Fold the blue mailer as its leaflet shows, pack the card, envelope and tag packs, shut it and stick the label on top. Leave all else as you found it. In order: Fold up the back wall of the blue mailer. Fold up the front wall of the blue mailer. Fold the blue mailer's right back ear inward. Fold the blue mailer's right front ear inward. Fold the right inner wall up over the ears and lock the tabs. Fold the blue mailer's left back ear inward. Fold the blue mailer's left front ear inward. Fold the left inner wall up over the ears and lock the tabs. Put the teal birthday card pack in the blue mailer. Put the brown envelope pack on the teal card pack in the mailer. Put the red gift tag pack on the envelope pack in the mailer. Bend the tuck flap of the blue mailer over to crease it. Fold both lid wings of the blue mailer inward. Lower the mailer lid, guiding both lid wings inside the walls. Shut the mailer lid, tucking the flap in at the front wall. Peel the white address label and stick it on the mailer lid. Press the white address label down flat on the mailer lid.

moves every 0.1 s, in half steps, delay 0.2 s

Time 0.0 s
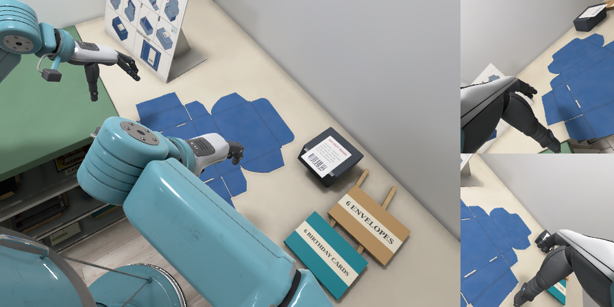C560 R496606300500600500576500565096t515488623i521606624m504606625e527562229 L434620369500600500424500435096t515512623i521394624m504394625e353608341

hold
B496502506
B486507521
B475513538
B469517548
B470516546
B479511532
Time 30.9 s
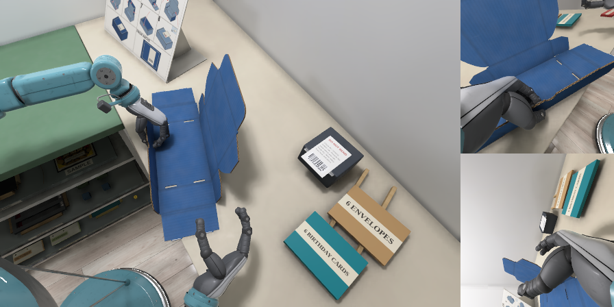C560 R503623283485455588581545537078t515501624i521593625m504593625e461635167 L451656348482589458404475486000t517458621i522445622m504443622e370605340

R510494498525480585500 L500518500t500478490i497516493
R508494500525482583500
R509492502524480587500 L494508501
R511492504524480591500 L496502499501496504500
R511492506525482593500 L499502486501486504500i502517492m501508497
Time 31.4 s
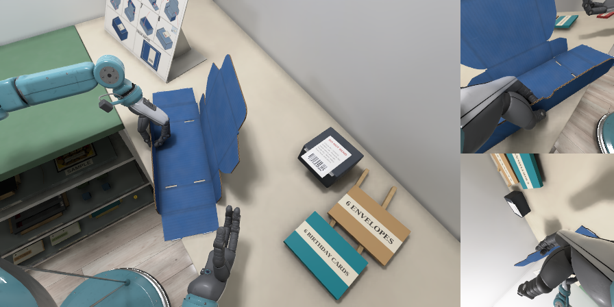C560 R506619281516434573520575563078t515501624i521593625m504593625e465632164 L452656348483589459404476489000t516459621i518447622m504446623e372605339

R511492506523484593500 L503502473500478502500
R511492506523484593500 L504502469498474500500
R514492507523486595500 L506500468498472500500t500476489m501510495
R514492509523488595500 L506500470500472500500
R516492511523488595500 L506500470500474500500e481506498
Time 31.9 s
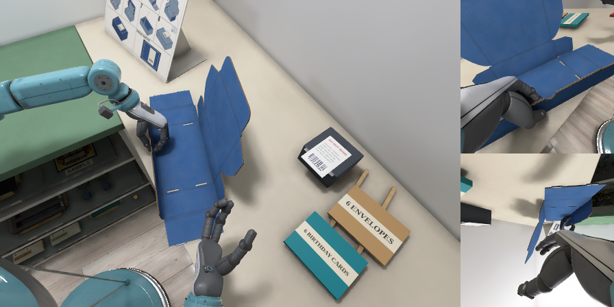C560 R511618282560455566448540576078t515501624i521593625m504593625e476628163 L453656343488589456407474473000t517460622i525448623m504445624e366607339

R518492511525490595500 L506500470500474500500
R522494510523494595500 L506500468498472500500
R523496512521496596500 L506500468498472500500
R525498511521498594500 L506500470500474500500
R527502513521500594500 L506498470500474500500
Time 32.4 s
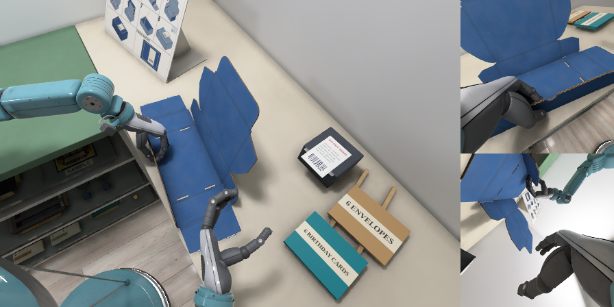C560 R516618285575498566435475572078t515501624i521593625m504593625e479628165 L455656336498589455415475453000t517460622i525449623m505445624e363609338

R529504515521502594500 L506498470498472500500
R530508516517506595500 L506500470498472500500
R530514516515508595500 L507504472500478500500
R528522519513508593500 L505514483500492500500
R529528521508510592500 L501522496500506500500
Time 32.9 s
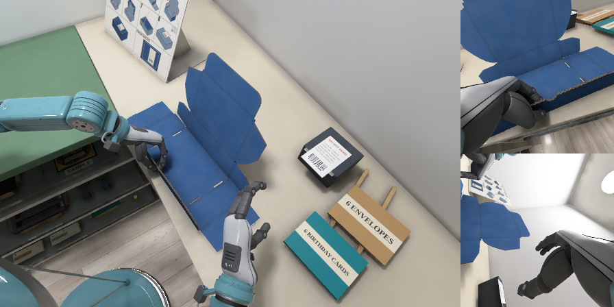C560 R522620288555545570483424563078t515501624i521593625m504593625e483628171 L457656328510589456430475434000t516460622i525449623m505445624e362613335

R527534523504512591500 L500526500498522500500
R524542526500512590500 L498528500498530502500
R518548531493512589500 Lt502473487i495513494m499507497
R515550532487512588500 L496526499499508504500
R511550533480514586500
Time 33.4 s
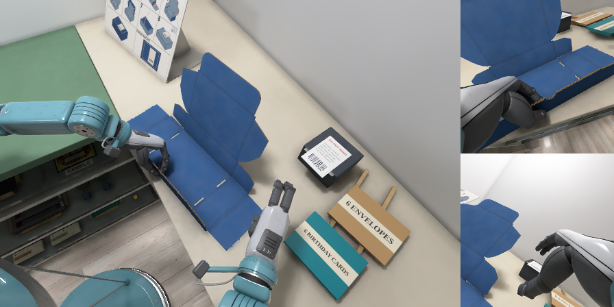C560 R528631295505572569559442556078t515501624i521593625m504593625e488630184 L458657326507589455423476441000t517461622i525449622m505448623e363613335

R508550531477512580500
R505542527476510566500
R502530520479508547500 L496526499501502504500
R502516510486504523500
hold
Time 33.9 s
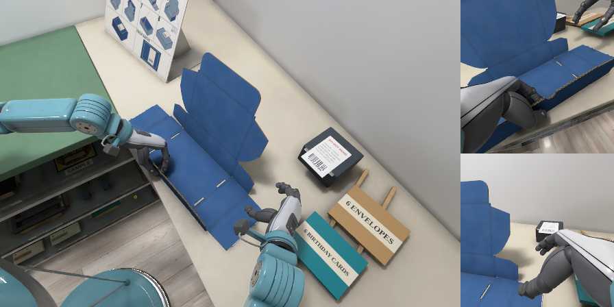C560 R528642302460571558585505552078t515501624i521593625m504593625e494627200 L458657326506589455423476442000t518461622i525449623m504448623e363613335

hold
R502500502
hold
hold
R505504503
hold
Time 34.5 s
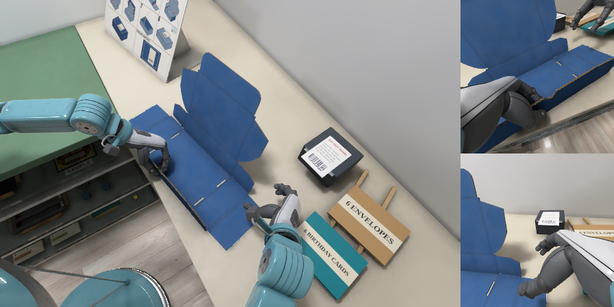C560 R527643302456571556585512551078t515501624i521593625m504593625e494627201 L458657326506589455422476442000t518461622i525449623m504448623e363613335

hold
R503502504
hold
hold
R489510515500502500500 L495528497
